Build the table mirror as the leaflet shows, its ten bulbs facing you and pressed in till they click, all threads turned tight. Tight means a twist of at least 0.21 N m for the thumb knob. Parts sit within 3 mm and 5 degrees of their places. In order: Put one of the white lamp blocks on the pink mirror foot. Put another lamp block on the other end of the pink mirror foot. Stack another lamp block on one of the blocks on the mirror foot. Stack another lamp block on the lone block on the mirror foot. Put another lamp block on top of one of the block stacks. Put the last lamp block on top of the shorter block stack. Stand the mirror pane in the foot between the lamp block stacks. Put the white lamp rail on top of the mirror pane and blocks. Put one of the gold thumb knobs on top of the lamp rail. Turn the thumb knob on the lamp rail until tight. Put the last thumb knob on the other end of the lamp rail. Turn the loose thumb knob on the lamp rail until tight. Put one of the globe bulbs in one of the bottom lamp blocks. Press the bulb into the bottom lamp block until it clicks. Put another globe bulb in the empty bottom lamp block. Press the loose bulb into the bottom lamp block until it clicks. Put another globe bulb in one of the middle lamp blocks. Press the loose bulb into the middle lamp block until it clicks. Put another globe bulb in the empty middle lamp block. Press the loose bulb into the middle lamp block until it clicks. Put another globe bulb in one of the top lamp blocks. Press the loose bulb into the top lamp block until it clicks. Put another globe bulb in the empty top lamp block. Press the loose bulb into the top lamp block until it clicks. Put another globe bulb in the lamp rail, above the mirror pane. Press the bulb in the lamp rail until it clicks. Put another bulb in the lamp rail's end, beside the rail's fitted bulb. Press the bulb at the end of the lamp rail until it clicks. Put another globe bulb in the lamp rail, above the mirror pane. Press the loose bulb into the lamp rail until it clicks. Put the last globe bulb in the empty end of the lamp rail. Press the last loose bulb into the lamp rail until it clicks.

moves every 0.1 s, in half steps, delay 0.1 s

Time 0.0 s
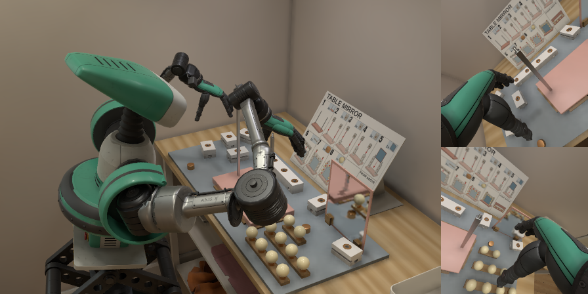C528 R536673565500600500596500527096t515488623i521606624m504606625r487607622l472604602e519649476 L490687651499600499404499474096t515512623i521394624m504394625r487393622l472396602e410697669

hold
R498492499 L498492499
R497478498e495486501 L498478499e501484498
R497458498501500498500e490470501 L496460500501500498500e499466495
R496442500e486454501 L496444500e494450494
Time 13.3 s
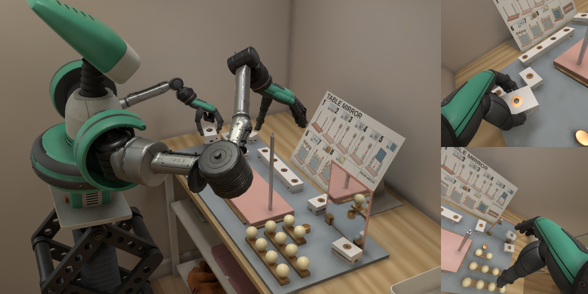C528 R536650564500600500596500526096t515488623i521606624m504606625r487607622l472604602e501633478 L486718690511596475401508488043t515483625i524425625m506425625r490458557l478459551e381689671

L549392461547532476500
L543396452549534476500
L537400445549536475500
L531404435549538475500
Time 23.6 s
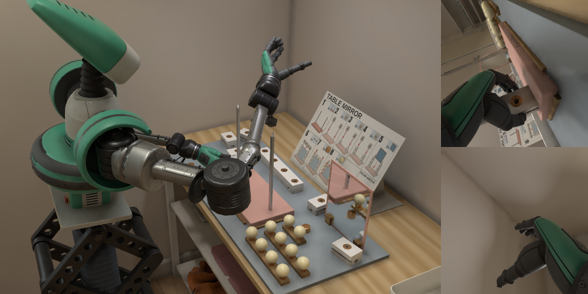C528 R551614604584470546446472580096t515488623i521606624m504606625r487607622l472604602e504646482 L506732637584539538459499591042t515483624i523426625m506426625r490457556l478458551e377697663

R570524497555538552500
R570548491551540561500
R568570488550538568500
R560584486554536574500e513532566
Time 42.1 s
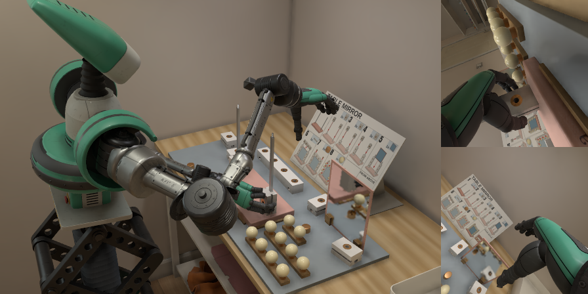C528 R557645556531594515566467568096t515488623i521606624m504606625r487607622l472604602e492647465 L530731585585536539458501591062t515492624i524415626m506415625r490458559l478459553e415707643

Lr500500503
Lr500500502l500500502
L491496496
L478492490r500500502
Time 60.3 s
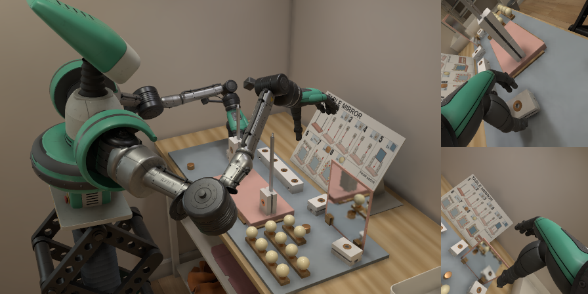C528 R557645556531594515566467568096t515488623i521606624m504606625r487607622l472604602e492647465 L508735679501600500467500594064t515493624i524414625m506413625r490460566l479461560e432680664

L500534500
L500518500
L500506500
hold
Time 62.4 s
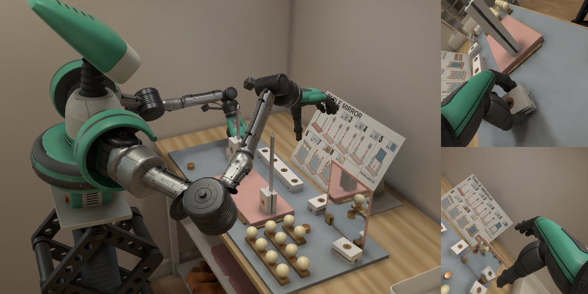C528 R557645556531594515566467568096t515488623i521606624m504606625r487607622l472604602e492647465 L509738679501600500466500594041t515482624i524426625m507425625r491460561l479461555e432680664

L504408486503500495500
L508388473504498491500r500499497l500499498
L511376463503498488500
L511374459503500488500
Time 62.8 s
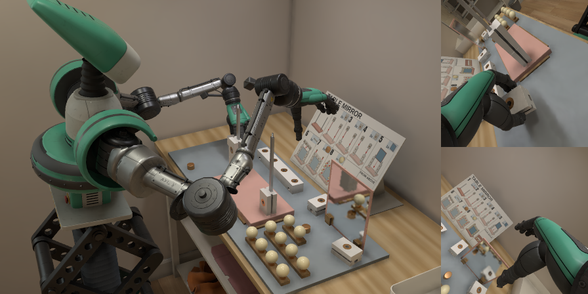C528 R557645556531594515566467568096t515488623i521606624m504606625r487607622l472604602e492647465 L510719675505600503466499594041t515482624i524426625m507425626r491460558l479460553e427680667

L512374459504500486500t502476495m499513496r499499499l500499499
L512374459506500487500
L512372459504498486500
L513374458504500486500r500498499l500499499
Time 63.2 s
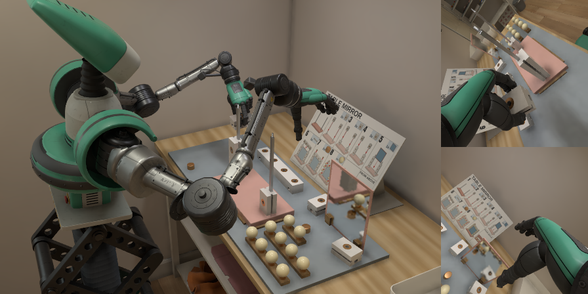C528 R557645556531594515566467568096t515488623i521606624m504606625r487607622l472604602e492647465 L513694668514599507466499594041t515482624i524426625m506426625r490459557l478459552e428677668

L514376456504500486500
L513376453505500485500
L515384441508498477500
L515396425513498468500
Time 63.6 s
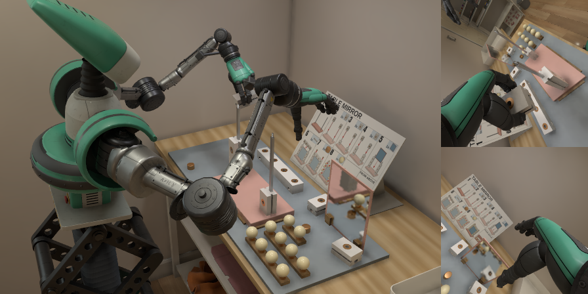C528 R557645556531594515566467568096t515488623i521606624m504606625r487607622l472604602e492647465 L516672660523597509465499594041t515482624i524426625m506426625r490457556l478458551e433671668

L516418406517498459500
L517440389521498450500
L518468376522498444500
L520492368524498439500
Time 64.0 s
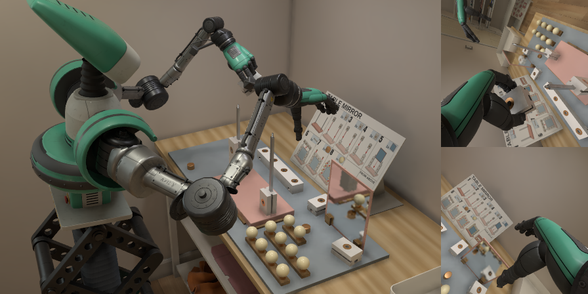C528 R557645556531594515566467568096t515488623i521606624m504606625r487607622l472604602e492647465 L520654643547586521463498593041t515482624i524426625m506426625r490457556l478458551e436671666

L520508368525496437500
L518514367526498435500
L519516365526498435500
L521518366526498435500
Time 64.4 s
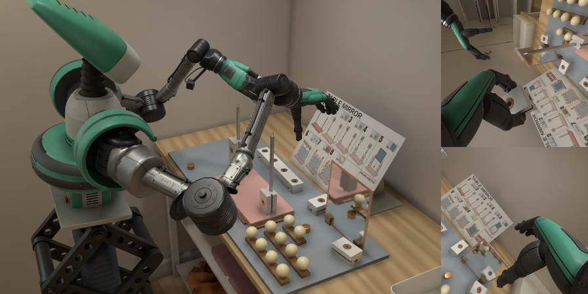C528 R557645556531594515566467568096t515488623i521606624m504606625r487607622l472604602e492647465 L526654614579549536460498592041t515482624i524426625m506426625r490457556l478458551e434685658

L520522372525498437500
L521532384523498442500
L515538412519500456500
L507542452512500475500
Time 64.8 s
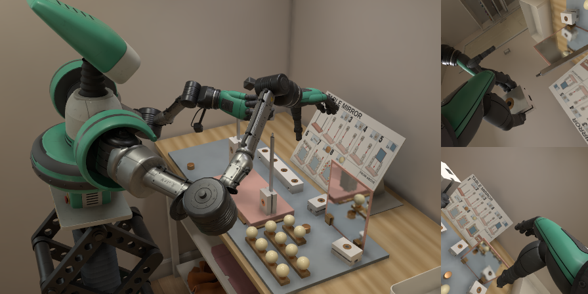C528 R557645556531594515566467568096t515488623i521606624m504606625r487607622l472604602e492647465 L530657589590507542458501591041t515482624i524426625m506426625r490457556l478458551e432696645

L502532486
L502518501
hold
hold
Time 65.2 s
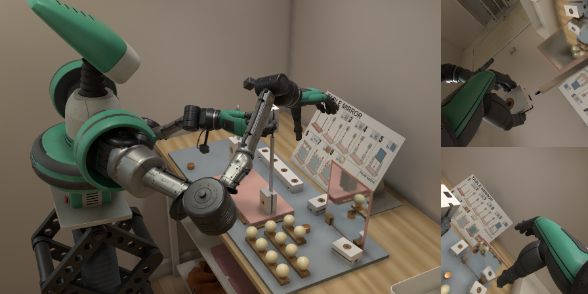C528 R557645556531594515566467568096t515488623i521606624m504606625r487607622l472604602e492647465 L531661586591499542458501591041t515482624i524426625m506426625r490457556l478458551e430699644

hold
hold
L501502503
L502506501500502500500
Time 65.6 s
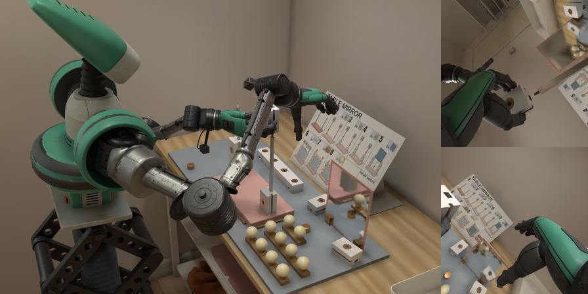C528 R557645556531594515566467568096t515488623i521606624m504606625r487607622l472604602e492647465 L531662586591499542458501591041t515482624i524426625m506426625r490457556l478458551e430699644

L503508499499504502500
L503510499
L502510501
L500510500
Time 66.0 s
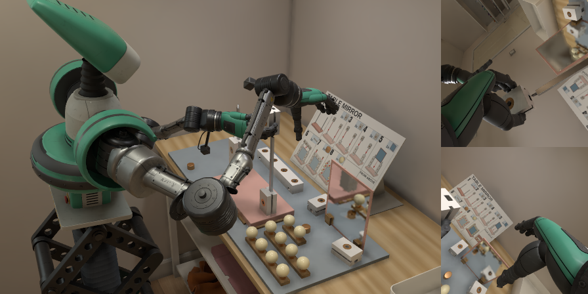C528 R557645556531594515566467568096t515488623i521606624m504606625r487607622l472604602e492647465 L531664586591500540460501591041t515482624i524426625m506426625r490457556l478458551e429699645

L500510500
L500510500
L500512500
L498512499
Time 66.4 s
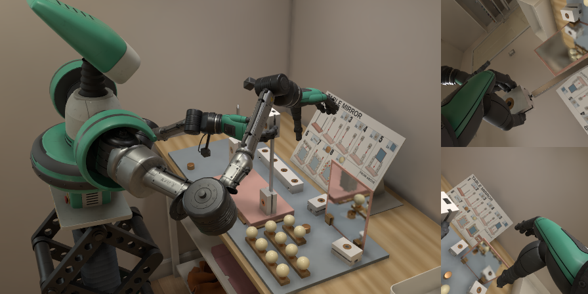C528 R557645556531594515566467568096t515488623i521606624m504606625r487607622l472604602e492647465 L531666586591500540460501591041t515482624i524426625m506426625r490457556l478458551e428700645

L498512499502500501500
L500512500
L500510500
L500510500
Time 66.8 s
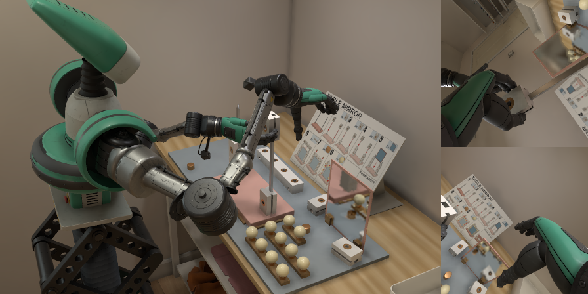C528 R557645556531594515566467568096t515488623i521606624m504606625r487607622l472604602e492647465 L531669586591500540460500591041t515482624i524426625m506426625r490457556l478458551e426701645

L500508500
L500508500
hold
hold
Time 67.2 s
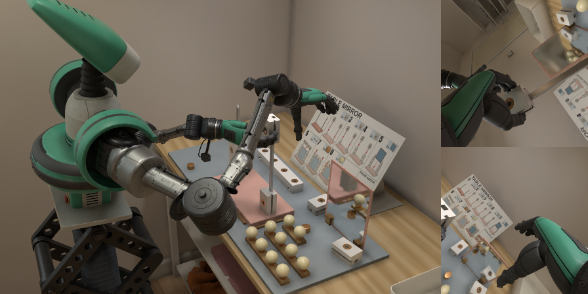C528 R557645556531594515566467568096t515488623i521606624m504606625r487607622l472604602e492647465 L531670586591500540460500591041t515482624i524426625m506426625r490457556l478458551e426701644

hold
L499516502
L499536502
L500560500
L500568500
